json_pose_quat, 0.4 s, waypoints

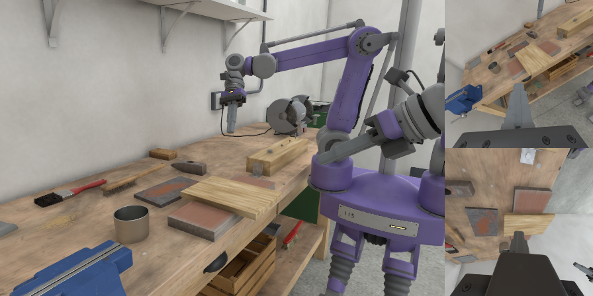R 231 -440 189, 50 23 -83, -9 97 22, 0. L 516 -60 229, -12 -82 -56, -90 33 -28, 0. Camera 1052 70 389, -81 -53 -26, -55 83 1
{"right": {"position": [0.231, -0.440, 0.189], "rotation": [0.265, -0.012, 0.957, 0.120], "gripper": 0.000}, "left": {"position": [0.516, -0.060, 0.229], "rotation": [0.295, 0.452, -0.760, 0.363], "gripper": 0.000}}

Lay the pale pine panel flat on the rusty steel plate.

{"right": {"position": [0.272, -0.408, 0.145], "rotation": [0.113, 0.002, 0.993, 0.020]}, "left": {"position": [0.502, -0.181, 0.174], "rotation": [0.240, 0.248, -0.861, 0.374]}}
